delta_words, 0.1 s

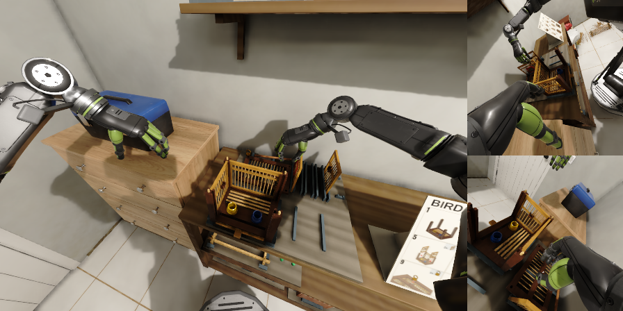R 201 391 421, -1 100 1, -98 -1 20, 26, tips 15 26 125, 21 67 125, 4 68 125, -13 68 121, -27 70 109. L -256 290 327, 0 100 0, -100 0 -9, 96, tips 15 12 123, 21 -106 124, 4 -106 125, -13 -107 122, -28 -104 102. Base. Camera 1425, 0 67 74, 100 0 0

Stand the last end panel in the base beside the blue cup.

R right 51 down 2 away 11 tipaway 2 tipright 1 open 1t500500500i500501500m500500500r500500500l500500500 L right 0 B500500500
